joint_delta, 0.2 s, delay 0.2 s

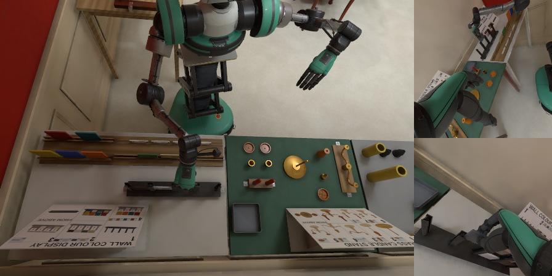R joints 53 27 -28 83 17 -84 39, 658 -263 159, 7 -1 -100, 94 -35 6, 1, tips 15 36 124, 24 51 126, 7 54 125, -10 43 56, -22 41 51. L joints -9 72 46 123 109 -92 -25, 347 333 308, 0 -1 -100, -58 81 -1, 90, tips 15 6 125, 21 -99 125, 4 -99 125, -12 -100 122, -28 -100 105. Torso joints 269. Base. Camera 788 -321 1083, -31 18 -93, 26 96 10

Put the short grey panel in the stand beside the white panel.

R487503495511486512509499t504516494i497490496m499493497r500499500l501499500 L500500500500500500500501t500500500i500500500m500500500r500500500l500500500 B500500500
